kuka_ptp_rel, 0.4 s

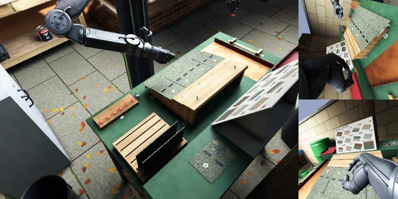R joints 10 69 -63 126 -41 -12 154, 345 -112 1038, 0 85 -53, 100 0 1, 5, tips 14 27 91, 15 52 92, 5 36 62, -9 34 55, -18 33 50. L joints 24 101 -68 132 -25 -10 44, 381 331 1085, 61 22 -77, -34 94 -1, 0, tips 15 -33 91, 17 -43 92, 5 -37 53, -8 -36 47, -19 -35 43. Torso joints 926. Base. Camera 899 -661 1625, -53 37 -76, 64 76 -8

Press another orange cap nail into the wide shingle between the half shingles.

R: PTP_REL {A1 0.48, A2 -0.13, A3 -0.53, A4 0.05, A5 0.44, A6 -0.27, A7 -0.41}
R: GRIP(4.9)
L: PTP_REL {A1 0.06, A2 -0.02, A3 -0.03, A4 -0.09, A5 -0.04, A6 0.10, A7 0.06}
L: GRIP(0.3)
